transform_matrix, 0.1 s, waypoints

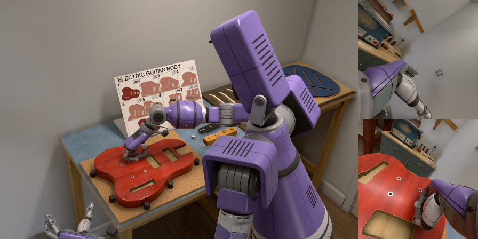R 566 -85 52, 0 -1 -100, 59 81 -1, 4, tips 17 32 106, 19 59 107, 6 44 70, -10 40 61. L 430 431 309, 72 -70 0, -69 -71 12, 96, tips 15 12 123, 21 -106 124, 4 -106 125, -13 -107 122. Base. Camera -164 978 1181, 37 -73 -58, -87 -48 5
right matrix: -0.809 0.588 0.000 0.566 0.588 0.809 -0.008 -0.085 -0.005 -0.006 -1.000 0.052; gripper: 0.004; thumb: 0.017 0.032 0.106; index: 0.019 0.059 0.107; middle: 0.006 0.044 0.070; ring: -0.010 0.040 0.061
left matrix: 0.082 -0.691 0.718 0.430 0.091 -0.712 -0.696 0.431 0.992 0.122 0.005 0.309; gripper: 0.096; thumb: 0.015 0.012 0.123; index: 0.021 -0.106 0.124; middle: 0.004 -0.106 0.125; ring: -0.013 -0.107 0.122
base: 0.000 0.000 0.000

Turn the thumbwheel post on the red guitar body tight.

right matrix: -0.330 0.944 -0.001 0.564 0.944 0.330 0.002 -0.083 0.002 0.000 -1.000 0.052; gripper: 0.000; thumb: 0.018 0.038 0.104; index: 0.019 0.054 0.105; middle: 0.006 0.044 0.067; ring: -0.010 0.041 0.059
left matrix: 0.081 -0.701 0.708 0.430 0.084 -0.703 -0.706 0.432 0.993 0.116 0.002 0.308
base: 0.000 0.001 0.000
